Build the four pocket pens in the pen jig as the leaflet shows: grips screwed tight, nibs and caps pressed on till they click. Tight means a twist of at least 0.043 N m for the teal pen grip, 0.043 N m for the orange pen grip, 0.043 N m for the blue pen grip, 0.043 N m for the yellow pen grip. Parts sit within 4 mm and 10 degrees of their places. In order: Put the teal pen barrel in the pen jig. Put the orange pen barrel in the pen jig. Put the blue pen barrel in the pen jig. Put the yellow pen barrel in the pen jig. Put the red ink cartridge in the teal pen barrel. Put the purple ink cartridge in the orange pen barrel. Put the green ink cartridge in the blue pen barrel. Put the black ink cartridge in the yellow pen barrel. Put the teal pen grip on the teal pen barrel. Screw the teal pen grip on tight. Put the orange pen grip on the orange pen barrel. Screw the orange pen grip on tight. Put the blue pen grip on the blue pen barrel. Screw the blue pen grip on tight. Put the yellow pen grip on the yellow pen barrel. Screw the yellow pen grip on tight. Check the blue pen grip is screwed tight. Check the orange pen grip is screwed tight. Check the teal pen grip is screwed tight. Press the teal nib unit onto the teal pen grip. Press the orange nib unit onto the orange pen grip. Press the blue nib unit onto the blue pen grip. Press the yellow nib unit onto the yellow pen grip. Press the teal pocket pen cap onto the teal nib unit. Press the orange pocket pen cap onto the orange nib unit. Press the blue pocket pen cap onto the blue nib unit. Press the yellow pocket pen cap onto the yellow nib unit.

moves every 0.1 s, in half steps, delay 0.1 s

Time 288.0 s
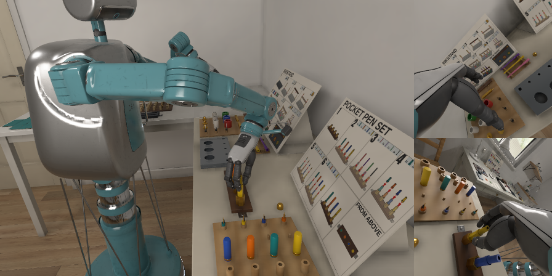C524 R514604403495600493446492416023t515528625i524566626m507566626e484526384 L494566532500600500400500497096t515512623i521394624m504394625e449563585

R497500501501394498500
R497500501500394500500e482464464
R496500500502396501500
R496500500502396501500e460500426
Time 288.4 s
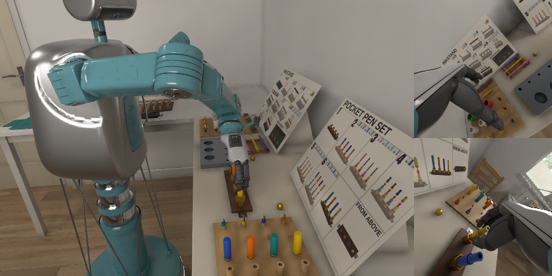C524 R514604403501600492523492403023t515528625i524566626m507566626e480518376 L494566532500600500400500497096t515512623i521394624m504394625e449563585

R496500500502394501500e441528402
R498500499503396499500e427528398
R498500499503396499500e409532397
R498500499501394498500e392538399
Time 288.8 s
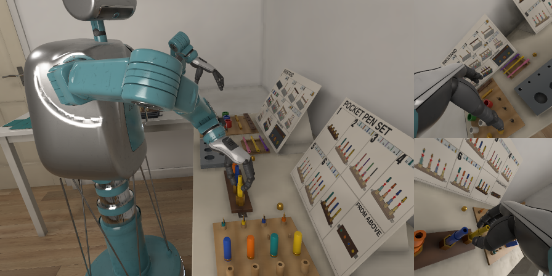C524 R513604404505600496585493448023t515528625i524566626m507566626e465524355 L494566532500600500400500497096t515512623i521394624m504394625e449563585

R499500495501396498500t500503500i500496500m500496500e389536416
R501500494503404499500t500505500i500494500m500494500e407526442
R503500495503410499500t500505500i500494500m500494500
R503500495503420499500t500505500i500494500m500494500
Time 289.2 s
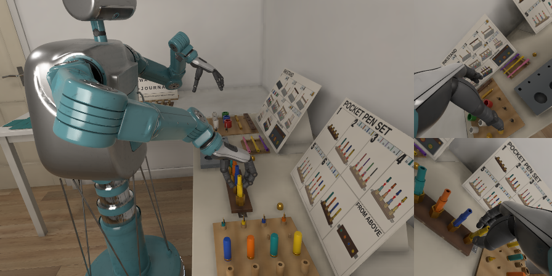C524 R513604403506600501598494521016t515531625i524562626m507562626e446529342 L494566532500600500400500497096t515512623i521394624m504394625e449562585

R503500495503434499500t500505500i500494500m500499500e485490494
R502500497503450499500t500505500i500493500m500501499
R501498498501474498500t500502499i500498499m500497499
R503498499t500506498i499497498m499493498
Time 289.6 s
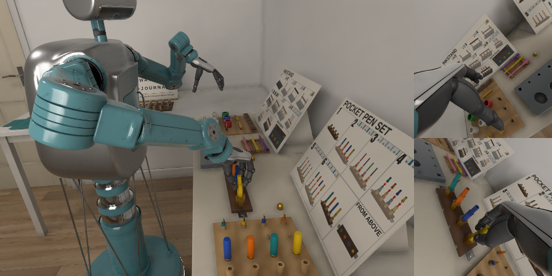C524 R513604403506600505579492561009t516535625i525556627m507562626e444526341 L494566532500600500400500497096t515512623i521394624m504394625e449562585

Rt500509497i499496498m499491497
hold
Rt500510497
Ri499497499m500494498
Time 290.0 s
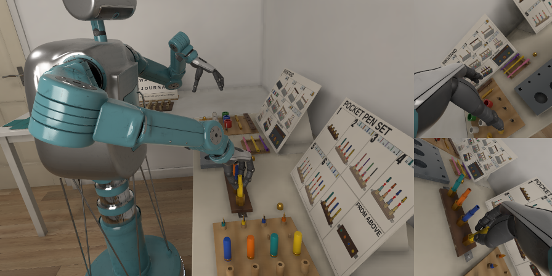C524 R513603403506600505578492562007t516535625i524555625m506559626e444526341 L494566532500600500400500497096t515512623i521394624m504394625e449562585

R500502500500506500500t501512496i499496498m500493497
R497502501499528502500t501513496i498495498m500492497e491518495
R497502501499552502500
R500500500500574500500t500513495e505532503
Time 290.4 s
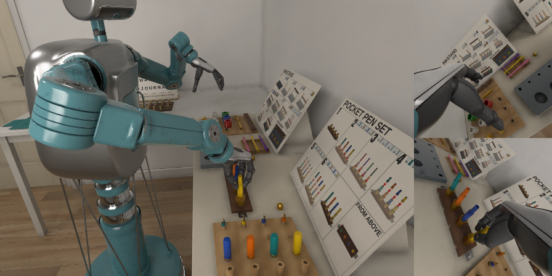C524 R513604403506600503586493550006t516536624i524555625m506559626e444530340 L494566532500600500400500497096t515512623i521394624m504394625e449563585

R501500503500590500500t501515495i499494498m499490496
R501500503498596499500t502517494i499493498m499488495
R502500501498598499500t504517494m499487494
R503500499498598499500t503514495i499497499e585516561
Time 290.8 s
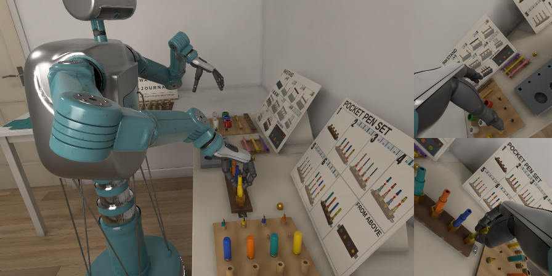C524 R513604404507600499599493487004t514537624i524552625m506560627e454536347 L494566532500600500400500497096t515512623i521394624m504394625e449562585

R503500499498598499500t503511496i499499499m500488494
R502500497498600499500t505512496
R499500497499600502500t502511496i500501500e572500579
R499500497498598503500t503512496m499486494e569470581
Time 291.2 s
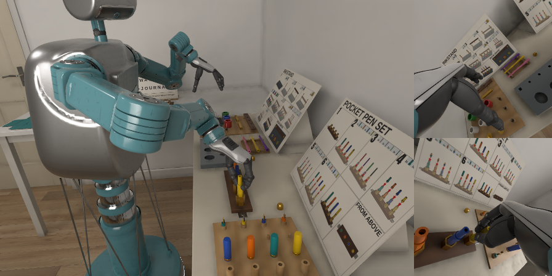C524 R514604404505600495564493424003t515537624i523550623m507561627e471538362 L494566532500600500400500497096t515512623i521394624m504394625e449562585

R498500496496594502500t501513496m499485493e560456581
R496500495497580501500t502514495i500502501m498483492e542458563
R495500497499562502500t500515495i500501501e527466545
R495500497499534502500
